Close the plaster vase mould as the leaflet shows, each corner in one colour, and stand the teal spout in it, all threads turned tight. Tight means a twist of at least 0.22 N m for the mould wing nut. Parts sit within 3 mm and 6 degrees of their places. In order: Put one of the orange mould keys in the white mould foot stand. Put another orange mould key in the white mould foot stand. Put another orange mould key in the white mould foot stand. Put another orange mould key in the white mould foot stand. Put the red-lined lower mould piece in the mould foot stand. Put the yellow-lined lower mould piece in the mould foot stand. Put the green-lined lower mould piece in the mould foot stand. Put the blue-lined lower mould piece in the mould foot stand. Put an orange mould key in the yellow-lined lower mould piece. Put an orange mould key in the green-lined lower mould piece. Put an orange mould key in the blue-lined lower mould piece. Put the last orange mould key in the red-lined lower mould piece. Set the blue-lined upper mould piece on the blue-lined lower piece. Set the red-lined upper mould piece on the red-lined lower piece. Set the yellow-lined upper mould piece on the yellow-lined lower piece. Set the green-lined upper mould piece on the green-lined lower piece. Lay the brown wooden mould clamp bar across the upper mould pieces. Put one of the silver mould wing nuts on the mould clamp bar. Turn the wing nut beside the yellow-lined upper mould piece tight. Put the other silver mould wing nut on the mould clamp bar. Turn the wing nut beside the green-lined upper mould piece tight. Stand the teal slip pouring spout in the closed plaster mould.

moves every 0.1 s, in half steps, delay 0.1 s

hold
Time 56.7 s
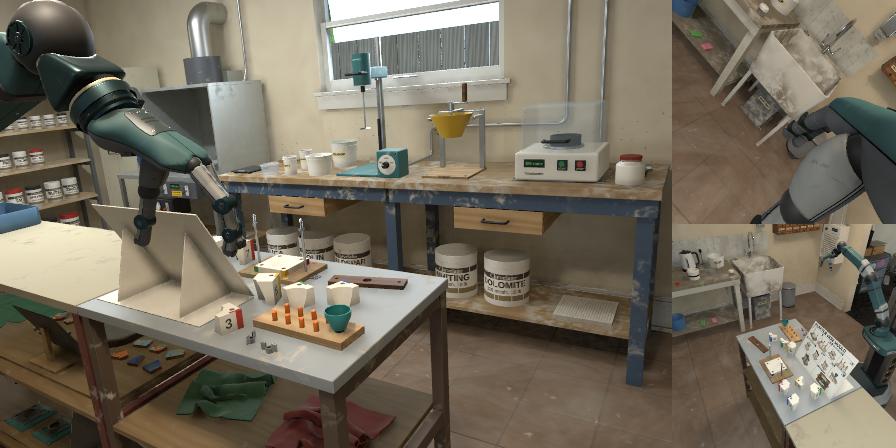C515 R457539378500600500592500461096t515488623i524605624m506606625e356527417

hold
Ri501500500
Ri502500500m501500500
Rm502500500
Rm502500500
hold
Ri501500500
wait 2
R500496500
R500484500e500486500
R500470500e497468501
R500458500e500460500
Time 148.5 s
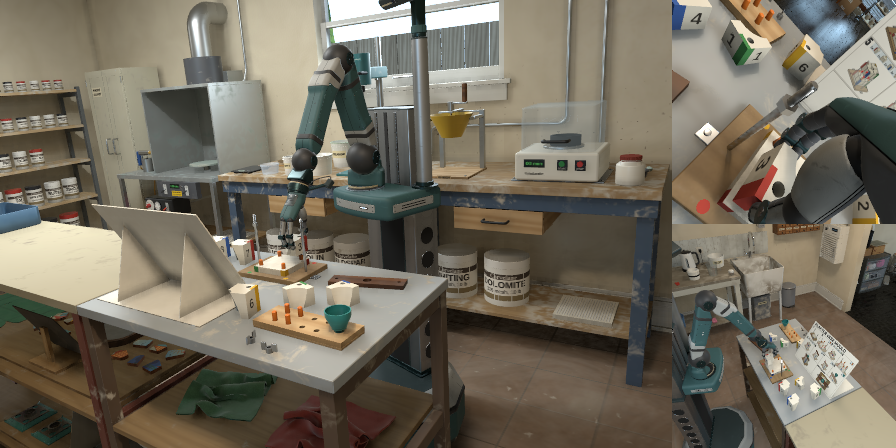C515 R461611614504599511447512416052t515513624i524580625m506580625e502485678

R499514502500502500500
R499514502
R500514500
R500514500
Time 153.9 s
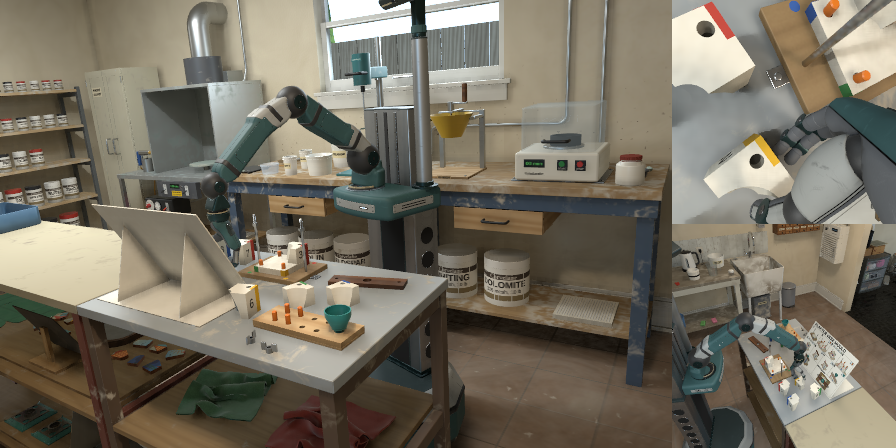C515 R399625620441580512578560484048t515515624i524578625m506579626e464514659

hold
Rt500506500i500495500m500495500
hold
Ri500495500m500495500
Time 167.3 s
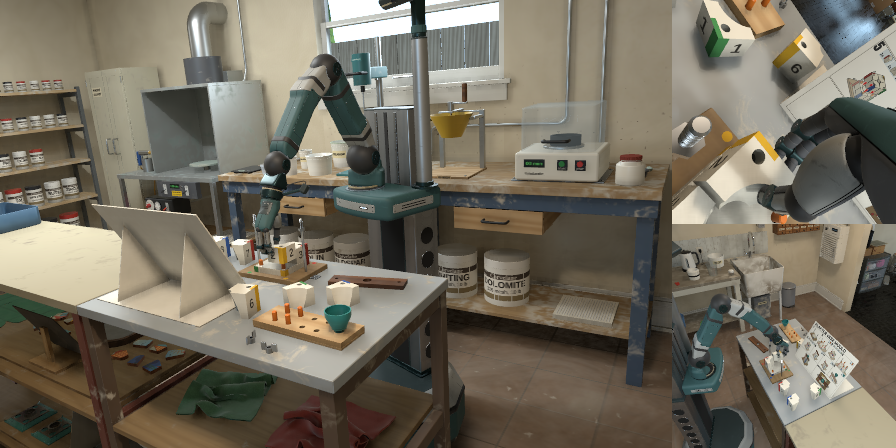C515 R445612602502597524456522413020t515528624i524565625m507563625e492492667

R500514500
R502516501500500500500t505526491
R504520502
R504522502
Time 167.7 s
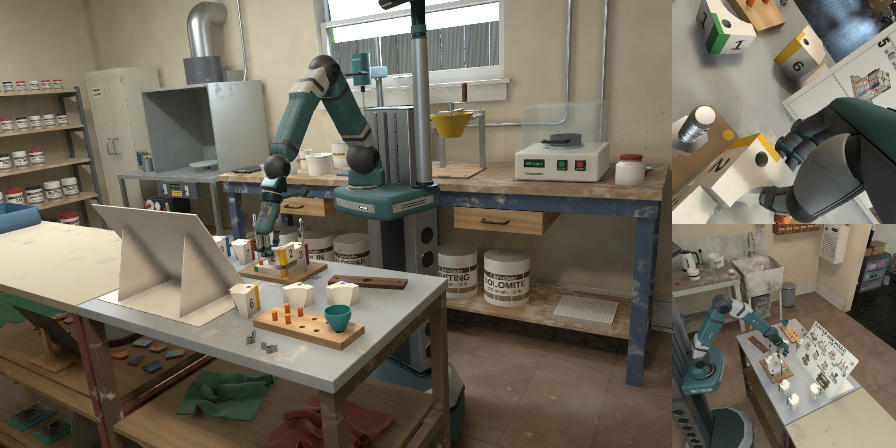C515 R444614602501597523455522413020t512528624i524564625m507563625e491493665

R505520503t506527491
hold
hold
hold
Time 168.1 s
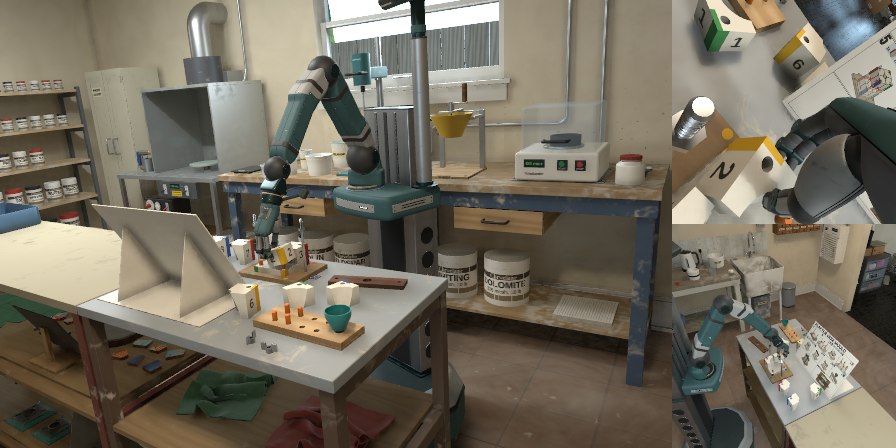C515 R444615602501597523455521413020t509528624i524563624m507563625e490494665

R507500504
R507484504
R505474503
R502468501t504526490
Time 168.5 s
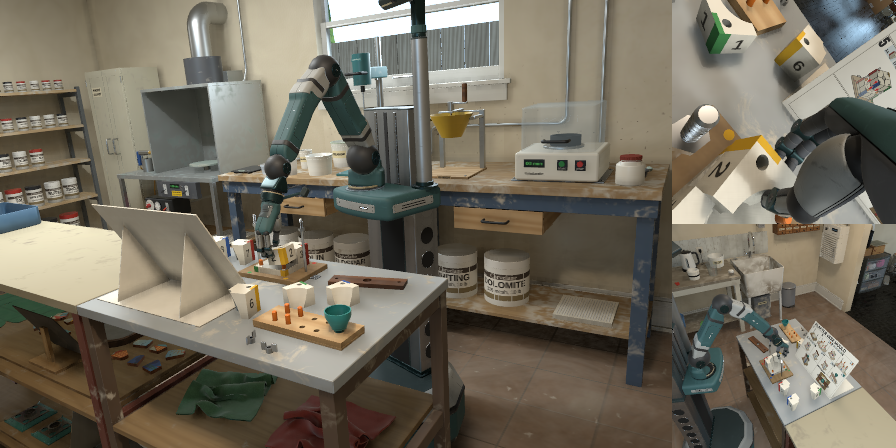C515 R445613602502597524455522413020t512528624i524564625m507563625e491493666

R500464500
R497468501
R497480501t502526491
R500492500
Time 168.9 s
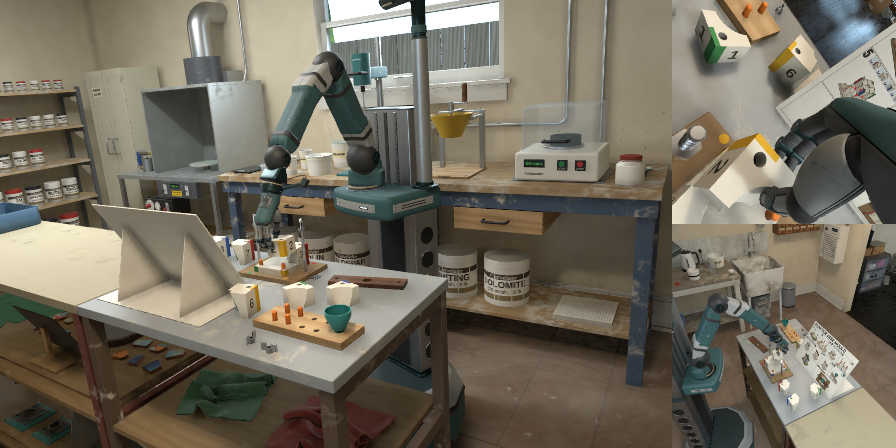C515 R445607602501597524456522413020t513528624i524564625m507563625e494491669

hold
hold
R497504501496506498500
R496508500495514497500
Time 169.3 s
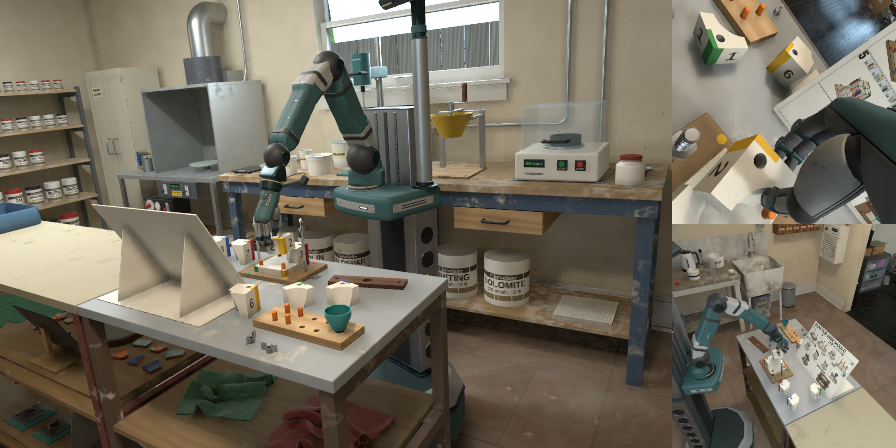C515 R445606603502597524456522413020t511528624i524564625m507563625e494490670

R497514501495510497500
R499518502t502525491
R502518501500500500500
R500518500
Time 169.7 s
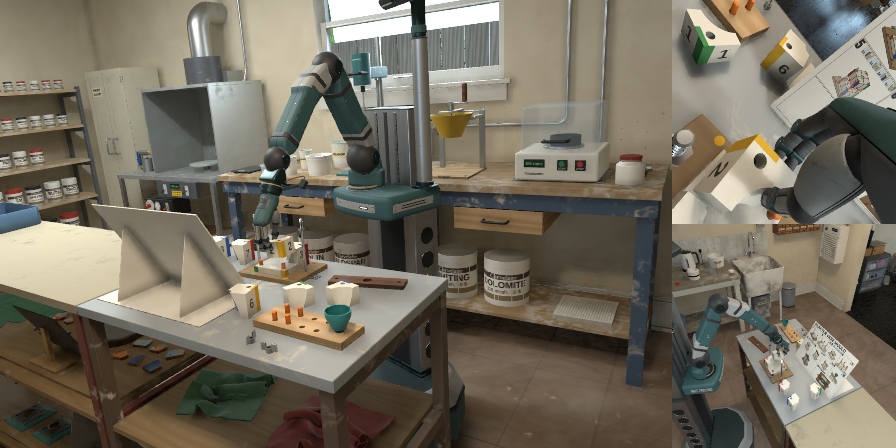C515 R444609603504598521450520416020t511528624i524564625m507563625e493491669

R500516500
R502514501
R502512501
R502512501
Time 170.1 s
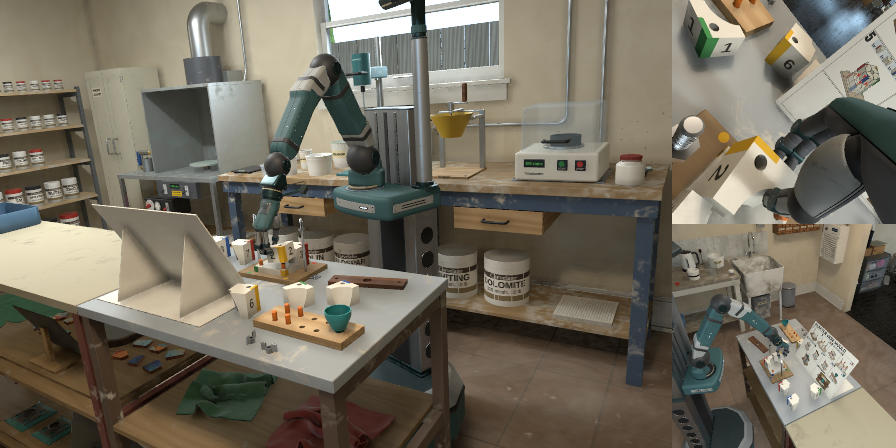C515 R444612603504598521450520416020t510529624i524564625m507563625e491492667

R502514501
R503514499
R503512499
R504510500
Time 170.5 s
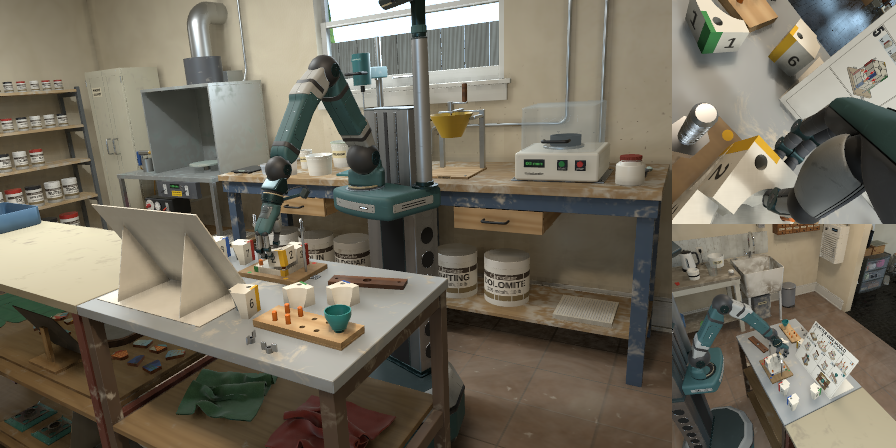C515 R445615603504598521450520416020t510529624i524564625m507563625e490493666

hold
hold
R502502501496506498500
R502504501495512497500t502524492
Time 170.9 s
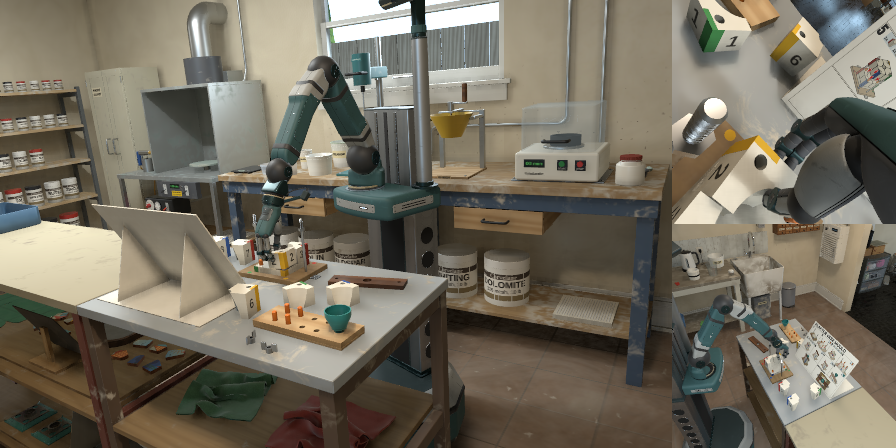C515 R445616603504598520450520416020t510529624i524564625m507563625e490494665

hold
R502502501498504499500
hold
hold
